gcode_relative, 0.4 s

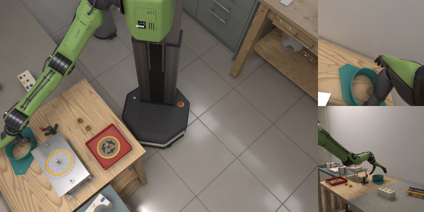R 584 -525 67, 0 0 -100, 51 -86 0, 96, tips 15 -34 109, 21 127 110, 4 126 113, -13 126 109. Base. Camera 807 160 1166, -43 -7 -90, -16 99 -1

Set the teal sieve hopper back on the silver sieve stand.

G91 G1 X-0.7 Y1.8 Z-20.4 A0.0 B0.0 C1.2 S96.0
M100 (thumb) 0.1 4.2 3.1
M100 (index) 0.0 -4.2 3.3
M100 (middle) 0.3 -2.6 1.5
M100 (ring) 0.1 -1.6 2.0
